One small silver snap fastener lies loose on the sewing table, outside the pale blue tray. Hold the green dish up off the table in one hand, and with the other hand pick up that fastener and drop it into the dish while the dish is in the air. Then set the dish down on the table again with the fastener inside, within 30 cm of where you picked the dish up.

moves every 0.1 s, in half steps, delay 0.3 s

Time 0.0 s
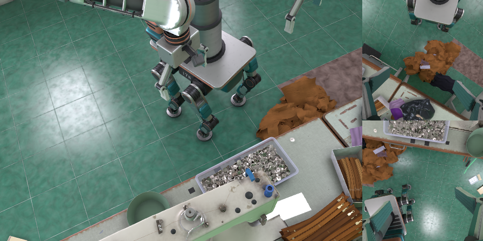C559 R478697398500600500431500427144e398611419 L572701457500600500569500573144e613637531

hold
R500504500 L500504500
R500512500e504500502 L500512500e498498500
R500524500e507508505 L500526500e498502500
R500538500e509518505 L500540500e500512500
R500552500e510532503 L500552500e502524498
R500564500502500500500e510542499 L500564500502500502500e504536496
R500568500e510548497 L500568500e507542495
R500564498e508550497 L500566500e509546493
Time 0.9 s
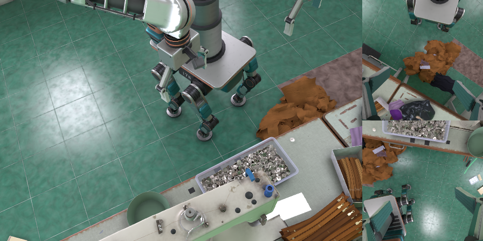C559 R478701398500600500431500427144e399614419 L572705457500600500569500573144e613638531

R500560498500500502500e506550497 L500562500e511548491
R500560500e506550497 L500560500e513550491
R500558500e506552497 L500558500e515550490
R502558500e504552496 L500560500502500502500e517552488
R500556500502500500500e504552496 L500558500e517552488
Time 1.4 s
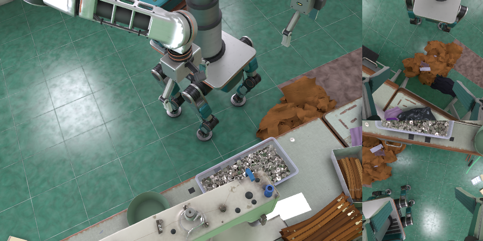C559 R478714398499600501431500427144e401623419 L572718457499600501569500573144e615647529

R500556500e504550496 L500556500e520552486
R500554500e504548498 L500554500e520550486
R500552500e506548499 L500554500e522550484
R500554500502500502500e506548499 L500556500e522552482
R500556500e506550499 L500556500e524554481
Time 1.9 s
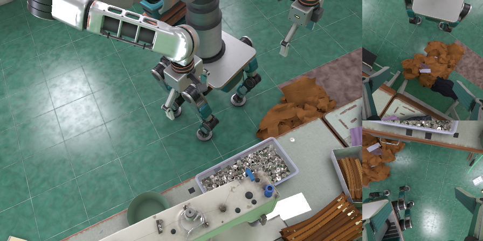C559 R478725398499600501431500427144e402634418 L572730457498600501569500573144e619657527

R500556500e508548501 L500556500e527556479
R500558500e506548505 L500556500e529556479
R500558500e505548507 L500558500e529558477
R500556500e505548509 L500556500e529556475
R500556500498500500500e501552510 L500556500e529556475
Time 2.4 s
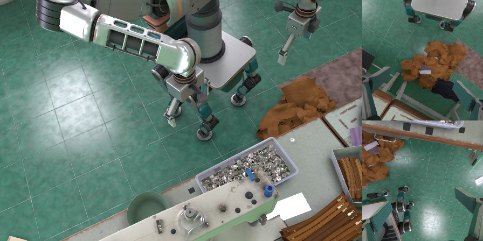C559 R478736398498600502431500427144e403643418 L572741457498600501569500573144e624668523

R502552500e503550512 L500548500e527550477
R502552502500500502500e509548509 L500538500498500498500e525542477
R500546502504500504500e516536502 L500524500e520528482
R500532500 L502510500498500498500e509510489
L500500500498500498500
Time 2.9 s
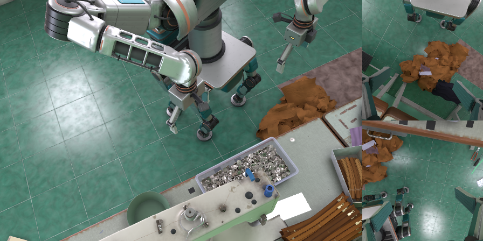C559 R478747398499600501431500427144e403653420 L572752457498600501569500573144e629679519

hold
hold
hold
hold
hold
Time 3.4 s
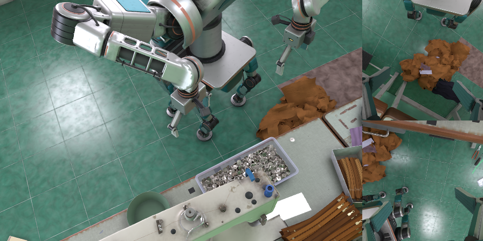C559 R478752398497600502431500427144e405656420 L572753457500600499569500573144e631679518

R493500493500506498489 L499500490500494502489
R486500484498512496479 L498500480499486506478
R475496471497522494500 L496498465499476510500
R466492462497528492485 L493496453498468514481
R459490453495534489500 L493494443498460516500
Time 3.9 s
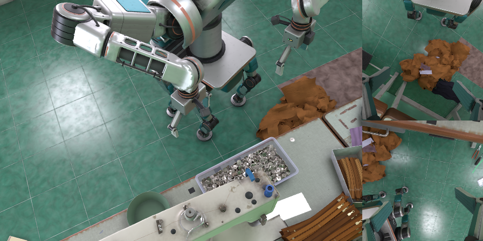C559 R477752398497600503430500428137e404656421 L572753457500600500568501574139e630680517

R456490447495538487490 L491494437498456518488
R452488444495540487500 L492494433498454518500
R452488444495540487489 L492494433496452518489
R452488444495542487500 L494494431496452518500
R452488444495542487490 L492494431496452518489
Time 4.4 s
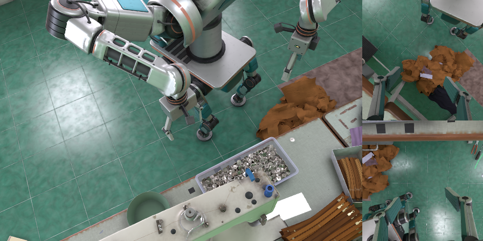C559 R470750390505600500417504444102e398656430 L571752447490599498548507588098e629685514

R452488444495542489500 L492492431496452520500
R450486444493540489489 L492492431496452520489
R452488444493540487500 L492494431496452520500
R452488444493542487489 L492494431496452518488
R450488442495542487500 L492494429496452518500
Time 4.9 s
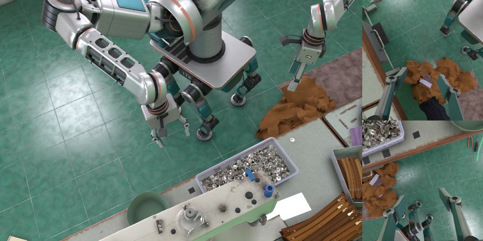C559 R461748378513599495405511470077e393657437 L569750433480597491515513598073e627691510

R450486442495542487490 L494496429496452518489
R450488444495540487500 L492496429496452520500
R452488444493540487490 L494498431496452520489
R452488444493542487500 L492498431496452520500
R452486442493542489494 L494500431496452518494
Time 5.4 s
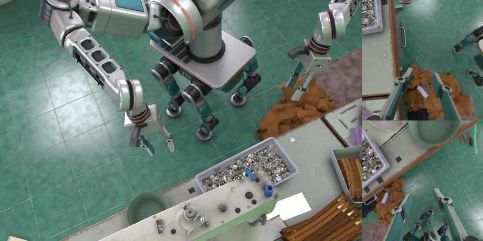C559 R451745367519597487402519497049e390659442 L568749419472594481481514597043e624696506

R450486442495542487500 L494502429496452518500
R450486444495540487500e489516505 L492504429496452518500
R450488444495540487500 L494506429494452517500
R449488440495538489500 L492508431494452517500
R442488429495528493500 L494508431496450520500
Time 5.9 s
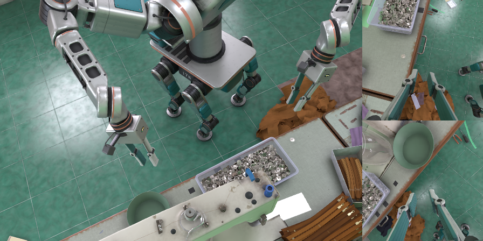C559 R442742356523595477407528523033e388661443 L566749405469590469449512585026e619701502

R433492420496516496500 L494508431496452520500
R431504418 L495510435496454518500
R440518423 L494510443496460516500
R459530439 L495508453497468512500
R477534459 L496508463497474510500
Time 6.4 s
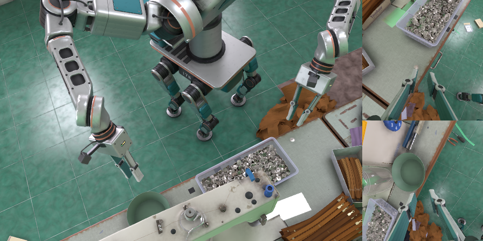C559 R430740342523593470415534541033e388665439 L565750391470585457423505563026e614706497

R489528477
hold
L500500496
hold
hold
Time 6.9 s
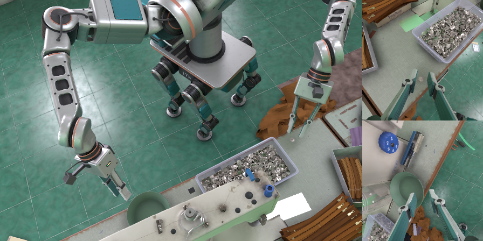C559 R424745332523593470415535541033e389670433 L564752383473582450412500547026e610708495

R506518497 L498510500
R513536493 L498522500e498520500
R519554488500498502500 L496536500500498500500
R522562486 L496546500
R518556486 L498542500
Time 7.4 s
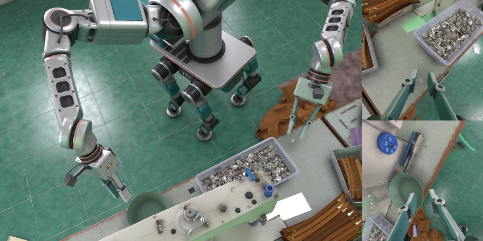C559 R424748332523592470415534541033e389670432 L564753383473582449412500547026e610709495

R513546489 L498536502
hold
R504516496
L500506500
hold
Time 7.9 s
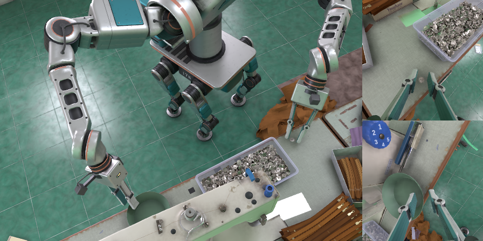C559 R427758329523593470415534540033e390674427 L563760383474582449411500546026e610714495

hold
R500500500
R500500500500500500491
R500502498
R498504496500500498468
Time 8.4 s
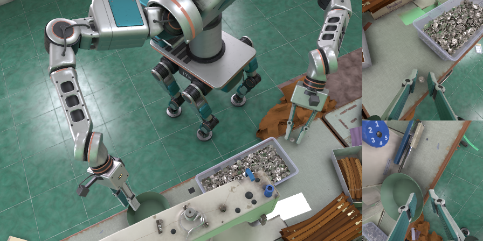C559 R428759329523593470415534540033e390674427 L564761383474582449411500546026e610715495

hold
hold
R500504500
R500500500 L500500500
R504490502
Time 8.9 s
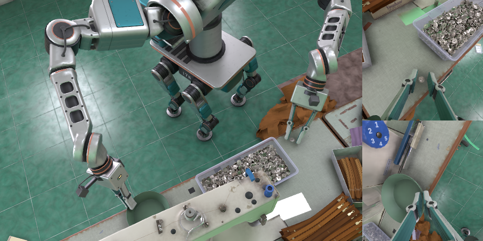C559 R428759329524592470415535540005e389675426 L563761383474582449411500546026e610715495

R507472505
R515448512e500482514
R522426519e499474522
R537412528500498500500e501466528
R552406540500494500500
R568420552500486500500
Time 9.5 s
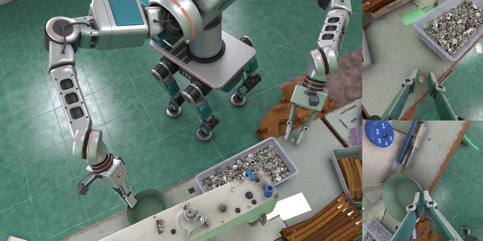C559 R429753330523593470415534540004e390672428 L563761383474582449411500546026e610715495

R580440558500478500500
R589466563502472498500
R595484565502470498500
R597494566500468498500
R597498568500468498500
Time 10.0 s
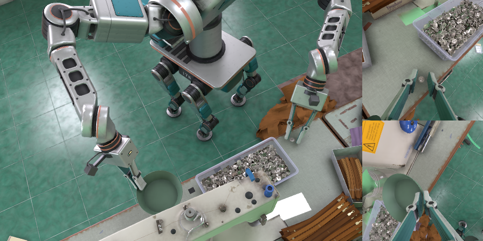C559 R443738340525593472411534532004e390666434 L563761383474582449411500546026e610715495

R599500566500468498500
R601502566500468498500e502510484
R601502566500468500500e505512476
R601502566500468500500
R603502568502468498500
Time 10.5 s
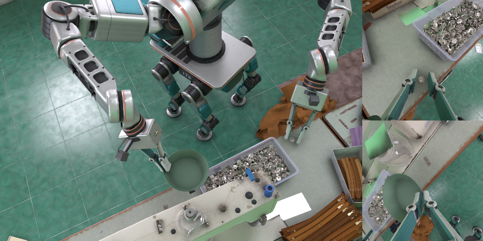C559 R462738353531593478407534512004e391665433 L563761383474582449411500546026e610715495

R605504566502468498500
R605504566500468498500
R605506566500468498500
R605508566500468498500
R607510567500468498500
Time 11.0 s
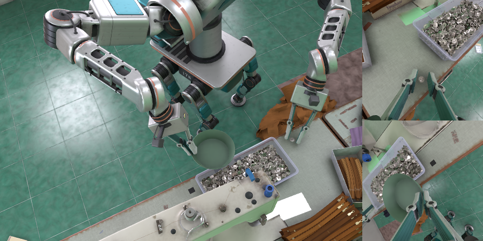C559 R483738366535593486406534492004e393667426 L563761383474582449411500546026e610715495

R607512567500470498500
R607512567500470498500
R598512560500472498500
R586512554500476498500
R569510544502482498500
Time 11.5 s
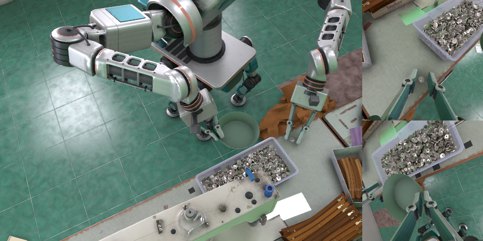C559 R504740379537593493410533472004e401673412 L563761383474582449411500546026e610715495

R552506534
R534502522500494496500
hold
R507500505500498498500
hold
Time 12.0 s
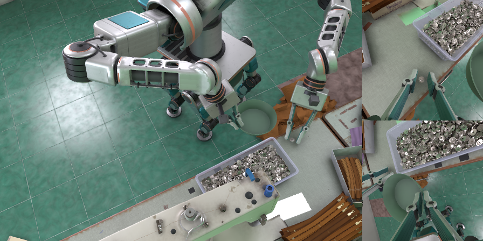C559 R517742388537593498414534462004e410674403 L563761383474582449411500546026e609715495

hold
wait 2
L500504500
L500510500
L498514500
L498516500500502500500
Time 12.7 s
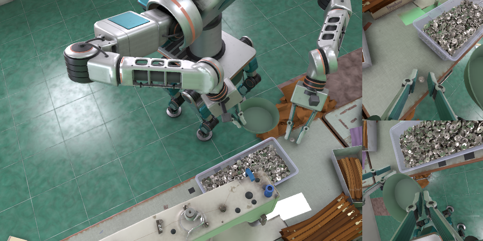C559 R518742388538593498415534461004e410674402 L563761383474582449411500546026e610715495

L500514500
L500512500
L500500500
hold
hold
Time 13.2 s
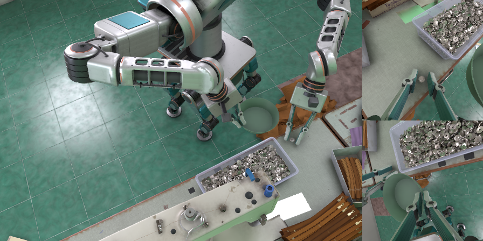C559 R518742389538593498415534461004e410674402 L563763383473582449411500546026e609716495

hold
hold
hold
L500502500
L500502500500500500490
L500504500500500500490
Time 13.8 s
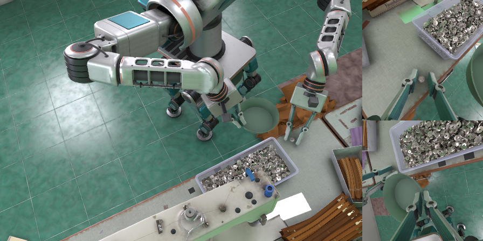C559 R518742388538593498415534461004e410674402 L563763383473582449412500547026e609716495

L500504500500500500490
hold
L500502500500500500495
hold
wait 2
L500502500500500500496
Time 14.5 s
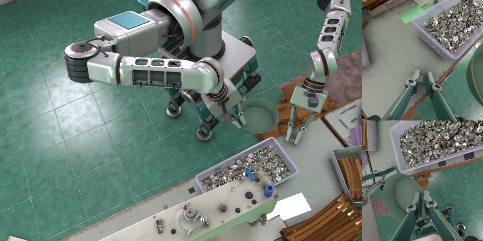C559 R518742388538593498415534461004e410674402 L563763383473582449412500547014e609716495

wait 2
L500488500
L498470500
L496440500
L494412501498502502500
L489388505496504504500
L481372508494504503500
L456380519494504503500
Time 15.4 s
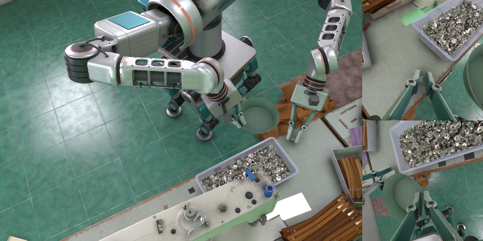C559 R518742388538593498415534461004e410674402 L563758383473582449411500547014e610712495

L424400530
L394442542498502502500
L382482549
L392522548
L415548541
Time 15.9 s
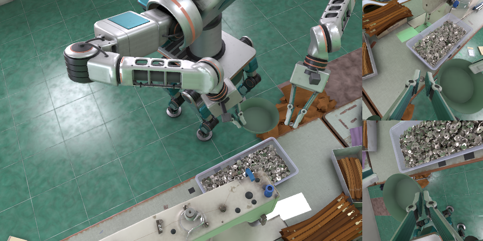C559 R518742388538593498415534461004e410674402 L555736386471579447413500548014e610700495

L444558528e496540496
L468552516500502502516
L485536508
hold
L498506502500500500500
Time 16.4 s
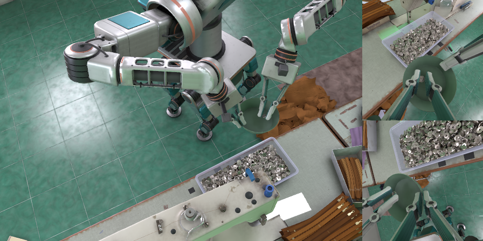C559 R518742388538593498415534461004e410675402 L537741394470579446413500549014e609705494

hold
hold
hold
hold
L502478502
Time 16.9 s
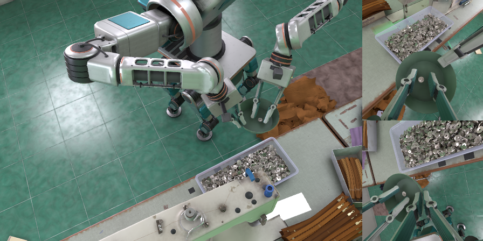C559 R518742388538593498415534461004e410675402 L536744395470579446413500549030e609706494

R498500498 L503456508
R491498493 L512426519
R478496483500502500500 L520410535500500500504
R457492471500510500500 L536414554
R438490461500516500500e451512539 L546430574500500500512
R415486448500524500500e442482564 L553450583
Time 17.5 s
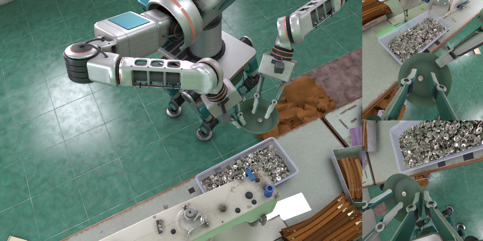C559 R517742387538592498415534461004e409676403 L537735397470579446413500549030e611701495

R400484438500530500500e442458582 L551464582502500500507
R389484431500534500500 L544474572
R383486428500534498500 L534484556
R383490428500534498500 L522492535
R385492428500534498500
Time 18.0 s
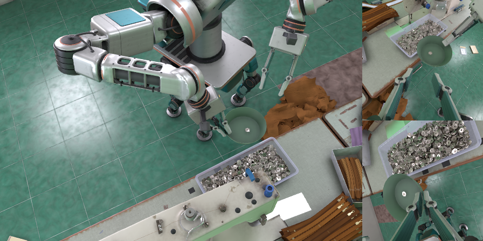C559 R501739377538592493410536475004e398673415 L547724412470579446413500549049e623695505

R385494428500534500500
R387496429500536500500
R390498427500534500500
R389498429500534500500
R390498427500534500500
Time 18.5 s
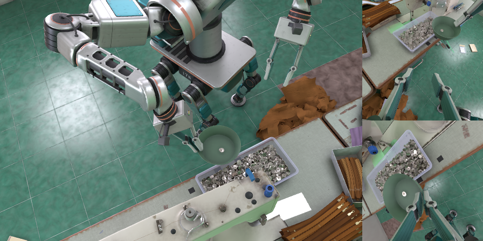C559 R478738363537591484407537496004e391668429 L549723416470579447413500549049e627695509

R392500427500534498500 L500500500
R394500427498536498500
R393502429498536498500
R396506428498536500500
R397516430500534500500e497514494
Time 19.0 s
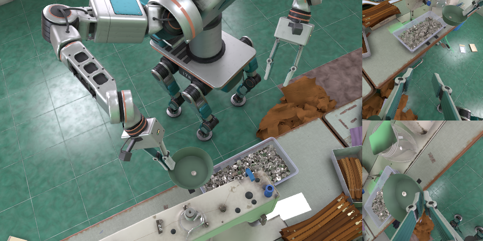C559 R457738349534591477409539518004e389667434 L550723416470579447413500549049e627695509

R407540433500528500500
R416566440500524500500
R435584450
R452588462
R469578476
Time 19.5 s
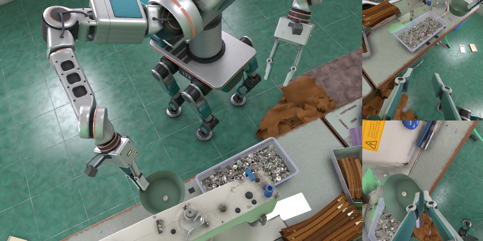C559 R438743335529591470416539537004e388670432 L550723416470579447413500549049e627695509

R480564484
R487546490
R493530495
R496518498
hold
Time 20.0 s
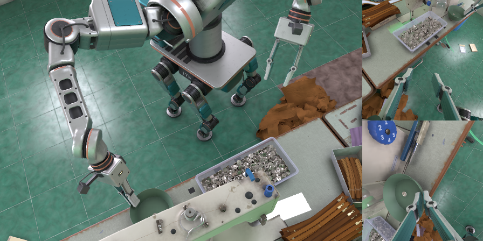C559 R431757329528591468417539540004e388676428 L550723416470579447413500549049e627695509

hold
hold
R500504500502500500527
hold
hold
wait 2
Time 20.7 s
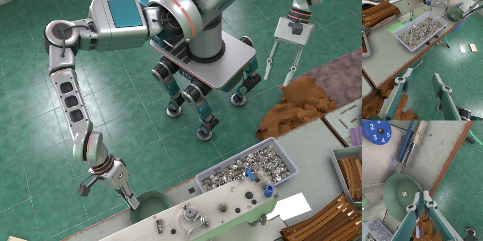C559 R430759329528591468417540539004e388677428 L550723417470579447413500549049e627695509

hold
R498496502
R495486506
R491468511
R482440520
